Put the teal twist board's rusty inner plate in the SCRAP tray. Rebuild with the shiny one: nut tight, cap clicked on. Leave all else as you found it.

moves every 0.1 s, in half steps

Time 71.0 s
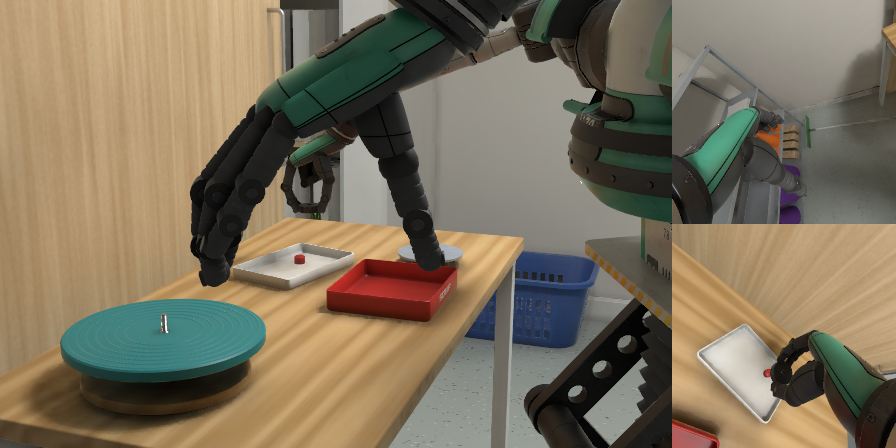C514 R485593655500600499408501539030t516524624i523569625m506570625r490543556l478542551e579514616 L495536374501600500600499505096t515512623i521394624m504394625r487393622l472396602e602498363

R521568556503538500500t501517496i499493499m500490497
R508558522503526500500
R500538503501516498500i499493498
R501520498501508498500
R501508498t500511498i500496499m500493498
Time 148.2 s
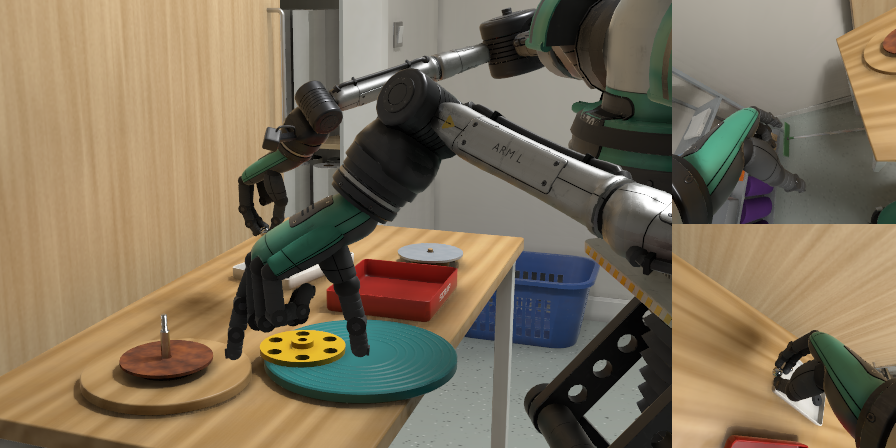C514 R469589608504600507414500551010t514533624i524560625m506557624r490542557l478541552e566520615 L488573433500600501600500505064t515507624i515400625m506456574r490460566l479461560e564538366

R547498628496506502500
R548498626495506503500
R548502626495508503500
R548510624495508503500
R542542606496506502500
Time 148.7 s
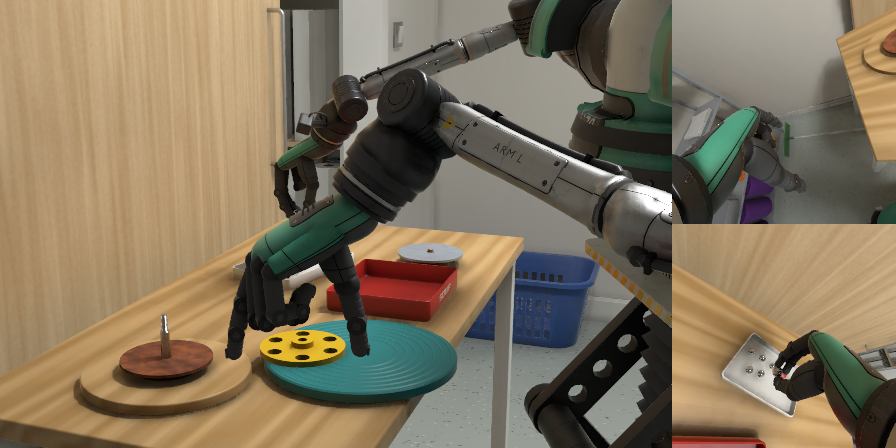C514 R480590640502600502417500556010t514533624i524560625m506556624r490542557l478541552e578511616 L488573433500600500600500505064t515507624i515400625m506456574r490460566l479461560e564538366

R532572580496506502500
R519578542496504502500
R507562516
R500538500
R500520497500502500500
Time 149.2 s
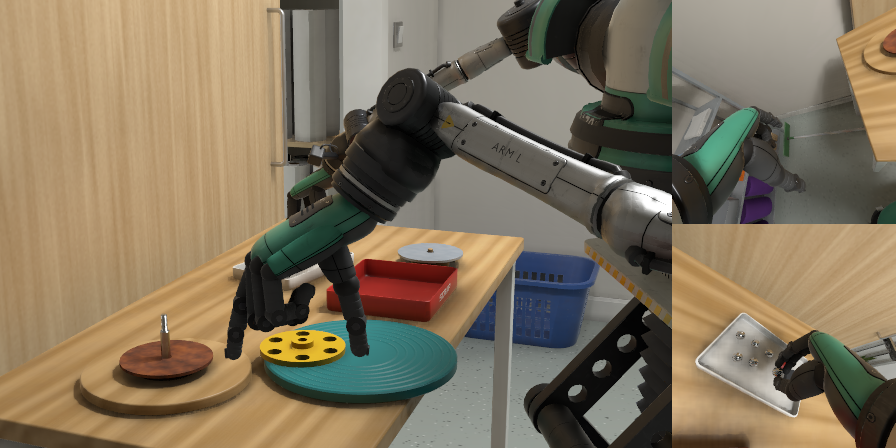C514 R483606648501600500418501558010t514533624i524560625m506556624r490542557l478541552e575515616 L488573433500600500600500505064t515507624i515400625m506456574r490460566l479461560e564538366

hold
hold
R500500500502500501500
hold
hold
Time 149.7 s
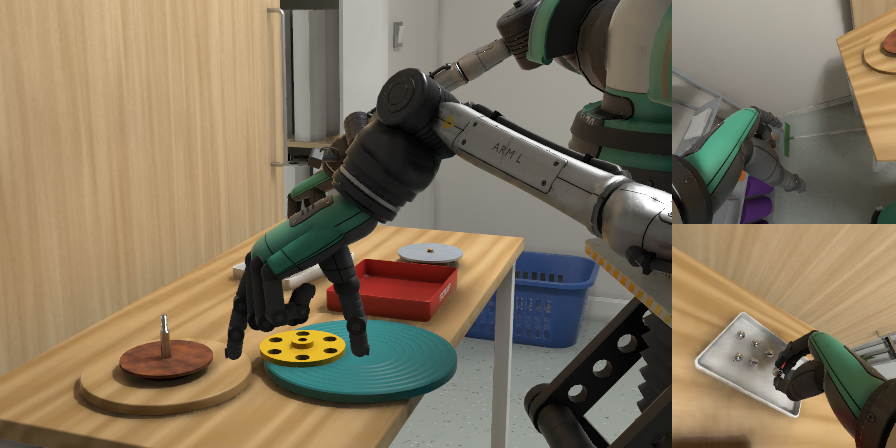C514 R483606648501600500419500559010t514533624i524560625m506556624r490542557l478541552e574515616 L488573433500600500600500505064t515507624i515400625m506456574r490460566l479461560e564538366

hold
R500520497
R498538499
R498546499
R500538500
R500526500
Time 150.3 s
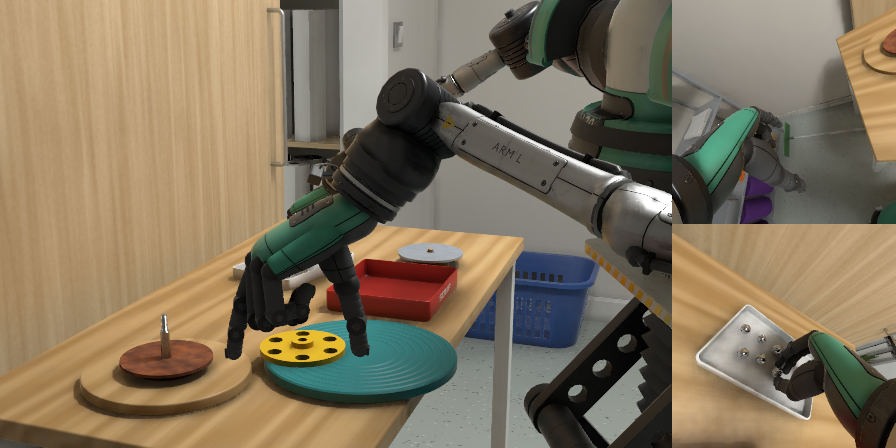C514 R483614648501600500419501558010t514533624i524560625m506556624r490542557l478541552e571519615 L488573433500600500600500505064t515507624i515400625m506456574r490460566l479461560e564538366

R500512500t502504499i499496499
R500504500t501501500i500499500
R501504498t500499500i500501500m500501500
Rt500499500i500501500m500502500
Rt500498500i500502500m500503500
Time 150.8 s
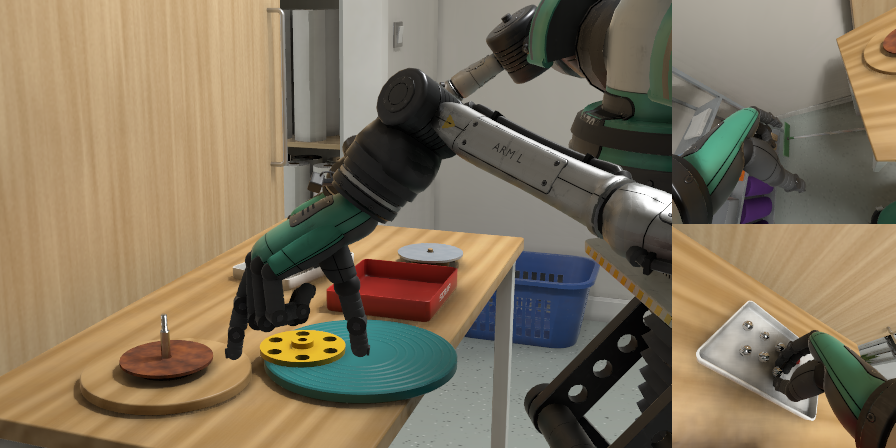C514 R483616648501600500419500559013t514532624i524562626m506557624r490542557l478541552e571521615 L488573433500600500600500505064t515507624i515400625m506456574r490460566l479461560e564538366

Rt500498500i500502500m500503500
Rt500495500i500505500m500507501r500500501l500500501
Rm500507501r500500502l501498503
Rr500499506l501498505
Rm500503500
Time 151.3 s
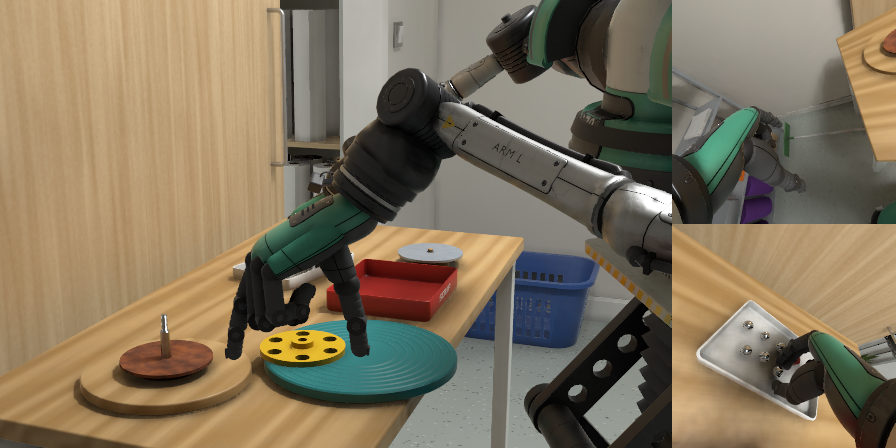C514 R483616648501600500419500559025t514527624i524567626m506566625r490541560l479539555e571521615 L488573433500600500600500505064t515507624i515400625m506456574r490460566l479461560e564538366

R500490500r500500503l500500503
R499474502r500500502l500500502
R499452502r500500502l500500502
R500436500t501500500
R500436500r500500501
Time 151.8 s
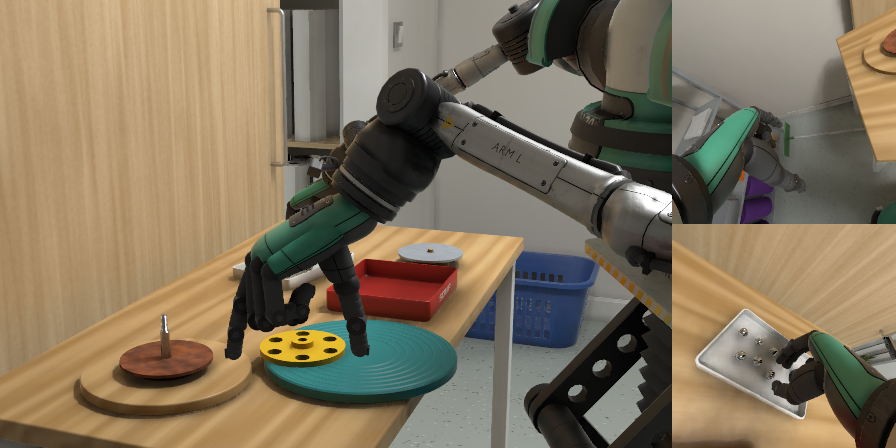C514 R483608648500600501419500559026t515526624i524567626m506567625r490541565l478539559e574516616 L488573433500600500600500505064t515507624i515400625m506456574r490460566l479461560e564538366

R498452499r500499501
R498472499
hold
hold
hold
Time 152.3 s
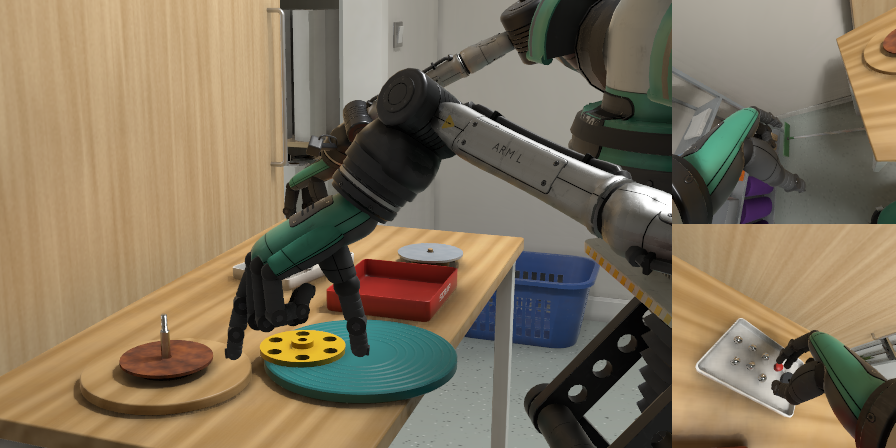C514 R483601648501600500419500559026t515526624i524567626m506567625r490540566l478539559e576514616 L488573433500600500600500505064t515507624i515400625m506456574r490460566l479461560e564538366

hold
Rt500498500i500503500m500499500
Rt499490502i498513502m499491494
Rt499476502i495526502m499481477
Rt500468499i496531498m500478459
Rt501473496i494523495m498488464
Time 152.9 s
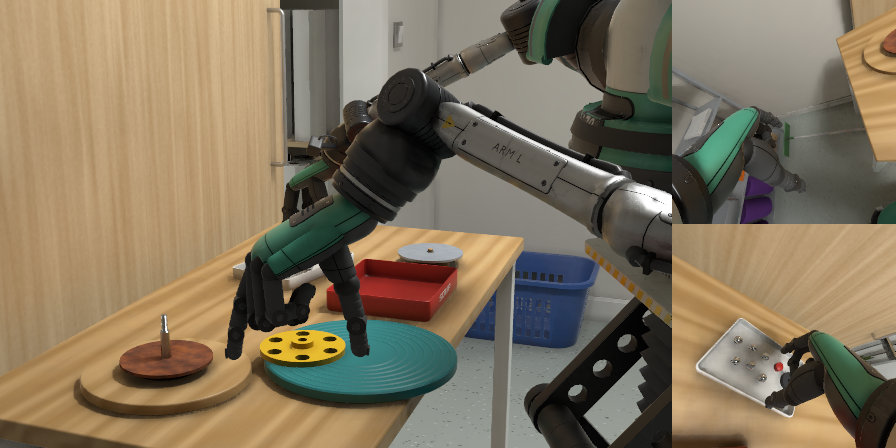C514 R483601648501600500419500559058t515498626i521597627m504544591r490540566l478539559e576514616 L488573433500600500600500505064t515507624i515400625m506456574r490460566l479461560e564538366

Ri494514496m501496476
Ri496505498m501500490
Rm501500495
hold
hold
Ri500503499
